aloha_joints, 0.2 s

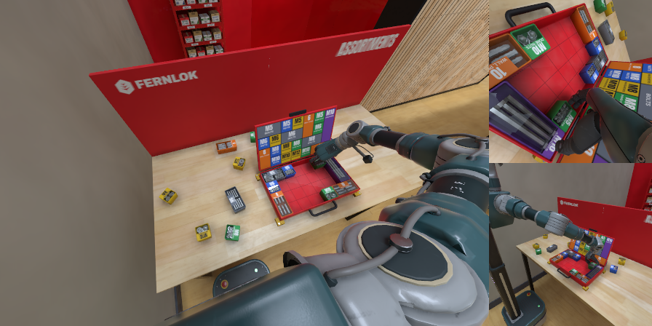R joints 56 79 -90 66 129 -50 -133, 439 -550 63, 34 -30 -89, 0 95 -32, 75, tips 15 2 124, 24 92 125, 7 92 125, -10 40 65, -22 40 58. Torso joints 851. Base. Head -20 55. Camera 120 -32 712, 54 -19 -82, -34 -94 0
[0.973, 1.371, -1.574, 1.152, 2.251, -0.867, -2.321, 0.78, 0.015, 0.002, 0.124, 0.024, 0.092, 0.125, 0.007, 0.092, 0.125, -0.010, 0.040, 0.065, -0.022, 0.040, 0.058, 0.851, 0.000, 0.000, 0.000, -0.348, 0.961]

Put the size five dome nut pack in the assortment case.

[0.976, 1.371, -1.573, 1.152, 2.248, -0.871, -2.317, 0.77, 0.015, 0.001, 0.124, 0.024, 0.090, 0.126, 0.007, 0.092, 0.125, -0.010, 0.040, 0.066, -0.021, 0.040, 0.059, 0.851, 0.000, 0.000, 0.000, -0.347, 0.961]
